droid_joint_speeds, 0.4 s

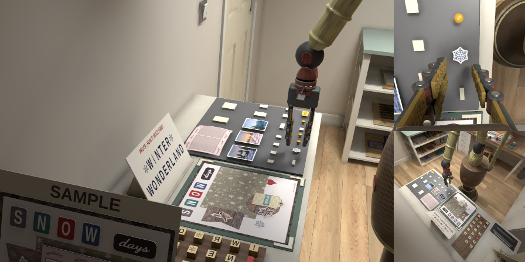R joints 8 5 43 107 1 25 82, 451 -54 69, -1 1 -100, -100 1 1, 37. Torso joints 234. Base. Camera 415 1258 729, 24 -86 -45, -96 -29 4

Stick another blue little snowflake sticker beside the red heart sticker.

[0.06, 0.02, 0.01, -0.01, 0.00, -0.01, -0.06, 0.72, 0.000, 0.000, 0.000, 0.000]
